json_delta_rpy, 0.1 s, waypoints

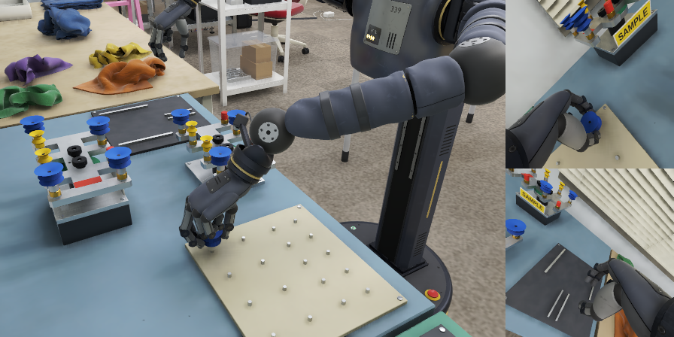R 536 -348 182, 0 0 -100, 100 0 0, 37, tips 15 21 124, 24 72 125, 6 73 125, -10 40 66, -21 39 59. L 695 227 38, -1 0 -100, -99 17 1, 30, tips 15 -23 124, 24 -68 125, 7 -68 125, -10 -40 60, -21 -40 55. Base. Camera 934 791 547, -42 -74 -52, -87 49 1

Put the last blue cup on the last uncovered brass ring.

{"right": {"position": {"x": 0.5, "y": 0.6, "z": -0.3}, "grip": 0.39, "thumb": {"thumb_x": -0.1, "thumb_y": -0.2, "thumb_z": -0.2}, "index": {"index_x": 0.0, "index_y": 0.1, "index_z": 0.0}, "middle": {"middle_x": -0.4, "middle_y": 0.1, "middle_z": 0.8}, "ring": {"ring_x": -0.1, "ring_y": -0.2, "ring_z": -0.1}, "little": {"little_x": -0.5, "little_y": 0.2, "little_z": -0.4}}, "left": {"position": {"x": -2.7, "y": -1.7, "z": 16.9}, "rotation": {"roll": -0.4, "pitch": -0.4, "yaw": 0.1}, "grip": 0.16, "thumb": {"thumb_x": 0.2, "thumb_y": -9.7, "thumb_z": -2.0}, "index": {"index_x": -0.3, "index_y": 5.1, "index_z": -0.9}, "middle": {"middle_x": -1.0, "middle_y": 5.7, "middle_z": -2.0}, "ring": {"ring_x": -0.1, "ring_y": -0.1, "ring_z": -1.2}, "little": {"little_x": 0.3, "little_y": 0.0, "little_z": -1.4}}, "base": {"forward": 0.1, "left": 0.0, "turn_left": 0.0}}
